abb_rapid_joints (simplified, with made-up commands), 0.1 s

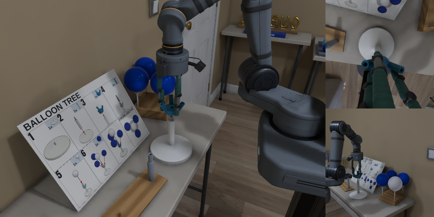R joints 34 -53 5 118 -18 67 -44, 450 3 973, 0 0 -100, 71 -70 0, 48. Torso joints 706. Base. Camera 247 729 1440, 26 -81 -53, -95 -30 -1
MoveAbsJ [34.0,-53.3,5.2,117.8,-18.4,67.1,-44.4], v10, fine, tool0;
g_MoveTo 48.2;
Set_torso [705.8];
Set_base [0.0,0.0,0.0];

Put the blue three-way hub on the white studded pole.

MoveAbsJ [34.3,-53.6,6.7,120.2,-16.7,62.1,-42.8], v100, fine, tool0;
g_MoveTo 43.7;
